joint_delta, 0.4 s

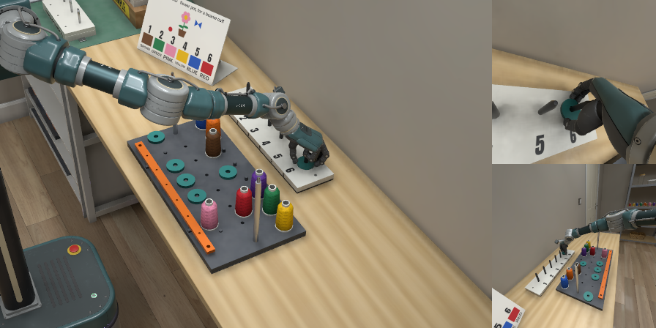R joints 70 39 -93 44 59 -40 53, 720 -393 839, 0 0 -100, 88 -47 -1, 43, tips 15 18 124, 24 75 125, 6 76 125, -10 43 56, -22 42 51. Torso joints 750. Base. Camera -128 -1621 2140, 35 66 -67, 89 -45 2

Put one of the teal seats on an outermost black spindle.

R530520475540508482515506t500497500i500504500m500503500r500500500l501499501 B500500500
